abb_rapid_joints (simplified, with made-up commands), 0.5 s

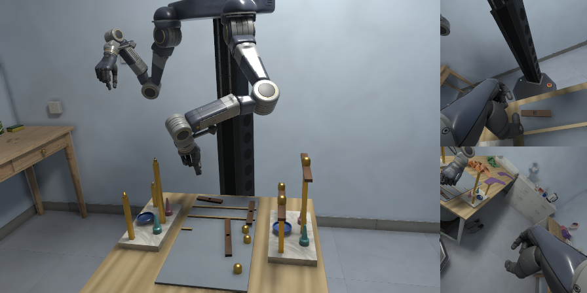R joints 83 36 -39 124 69 -115 -25, 332 -328 400, -1 -1 -100, 86 50 -1, 15, tips 15 26 124, 15 68 125, 6 43 74, -10 41 66, -21 39 59. L joints 54 46 -92 72 78 -98 -108, 341 219 130, -11 14 -98, 70 72 2, 19, tips 17 -24 106, 17 -71 107, 6 -44 74, -10 -40 66, -22 -39 60. Torso joints 741. Base. Camera 1044 996 605, -68 -65 -34, -67 74 -5
T_ROB_R: MoveAbsJ [82.9,36.3,-38.6,124.0,69.0,-115.4,-25.0], v10, fine, tool0;
T_ROB_R: g_MoveTo 14.9;
T_ROB_R: Set_thumb [14.6,25.8,124.5];
T_ROB_R: Set_index [15.3,68.0,125.3];
T_ROB_R: Set_middle [6.2,43.2,74.2];
T_ROB_R: Set_ring [-9.6,40.5,65.5];
T_ROB_R: Set_little [-21.0,39.1,59.2];
T_ROB_L: MoveAbsJ [54.5,45.8,-92.2,72.3,78.1,-97.5,-108.2], v10, fine, tool0;
T_ROB_L: g_MoveTo 18.6;
T_ROB_L: Set_thumb [16.9,-23.5,106.1];
T_ROB_L: Set_index [17.0,-70.5,107.3];
T_ROB_L: Set_middle [6.3,-43.7,74.1];
T_ROB_L: Set_ring [-9.9,-40.4,65.8];
T_ROB_L: Set_little [-21.5,-39.0,59.7];
Set_torso [740.8];
Set_base [0.0,0.0,0.0];

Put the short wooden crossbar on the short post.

T_ROB_R: MoveAbsJ [82.9,36.5,-38.6,124.0,69.1,-115.5,-24.8], v10, fine, tool0;
T_ROB_R: g_MoveTo 15.0;
T_ROB_R: Set_index [15.2,67.6,125.3];
T_ROB_R: Set_middle [6.1,43.3,74.5];
T_ROB_R: Set_ring [-9.7,40.6,65.0];
T_ROB_R: Set_little [-21.5,39.1,58.6];
T_ROB_L: MoveAbsJ [51.7,43.5,-97.5,66.3,74.5,-93.5,-131.2], v150, fine, tool0;
T_ROB_L: Set_thumb [16.4,-23.8,105.6];
T_ROB_L: Set_index [16.9,-70.7,107.3];
T_ROB_L: Set_middle [5.6,-43.8,74.4];
T_ROB_L: Set_ring [-9.9,-40.3,65.1];
T_ROB_L: Set_little [-21.1,-39.2,59.1];
Set_torso [739.9];
